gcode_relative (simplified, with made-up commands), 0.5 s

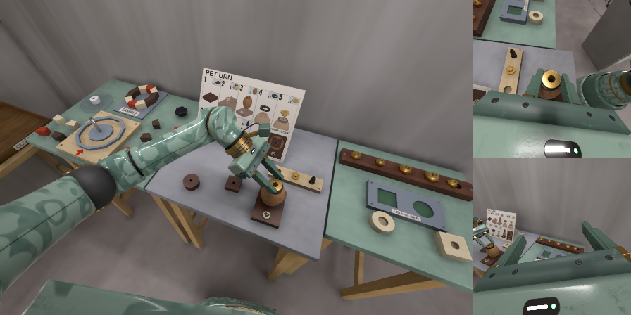R 232 -465 348, 99 14 -7, 15 -96 23, 110. L 425 -48 112, -30 -73 -61, -93 38 0, 35. Base. Head 8 52. Camera 141 10 571, 60 9 -79, 14 -99 0

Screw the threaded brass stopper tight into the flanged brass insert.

T1 G91 G1 X3.8 Y5.0 Z-4.2 A-1.5 B0.3 C1.5 S70.0
T2 G91 G1 X1.6 Y6.1 Z5.9 A0.0 B0.3 C0.1 S52.9
